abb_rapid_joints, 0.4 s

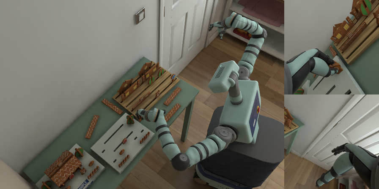R joints 111 122 -35 118 157 -141 111, 378 -411 295, 0 0 -100, 87 -50 0, 81, tips 13 -10 103, 18 89 104, 3 90 105. L joints 116 88 -84 114 90 -62 60, 623 243 100, 16 3 -99, -94 30 -14, 4, tips 13 -32 105, 18 -47 106, 4 -48 106. Torso joints 79. Base. Camera 223 1004 1647, 25 -50 -83, -92 -40 -4
T_ROB_R: MoveAbsJ [111.1,122.5,-35.4,118.1,157.1,-141.4,111.4], vmax, fine, tool0;
T_ROB_R: g_MoveTo 80.6;
T_ROB_R: Set_thumb [12.6,-10.2,103.3];
T_ROB_R: Set_index [17.8,89.0,104.3];
T_ROB_R: Set_middle [3.4,89.5,105.3];
T_ROB_L: MoveAbsJ [116.0,88.5,-83.8,113.7,90.3,-62.4,60.0], vmax, fine, tool0;
T_ROB_L: g_MoveTo 3.7;
T_ROB_L: Set_thumb [12.9,-31.6,104.9];
T_ROB_L: Set_index [17.8,-47.5,106.0];
T_ROB_L: Set_middle [3.6,-48.3,105.5];
Set_torso [79.4];
Set_base [0.0,0.0,0.0];

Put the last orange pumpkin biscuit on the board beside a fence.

T_ROB_R: MoveAbsJ [111.0,122.3,-35.5,118.1,156.9,-141.4,111.4], vmax, fine, tool0;
T_ROB_L: MoveAbsJ [109.0,98.1,-84.0,121.2,77.7,-53.7,60.9], vmax, fine, tool0;
T_ROB_L: g_MoveTo 0.0;
T_ROB_L: Set_thumb [13.8,-40.8,101.6];
T_ROB_L: Set_index [17.2,-40.4,103.6];
T_ROB_L: Set_middle [3.7,-45.0,104.3];
Set_base [0.0,-0.2,0.0];
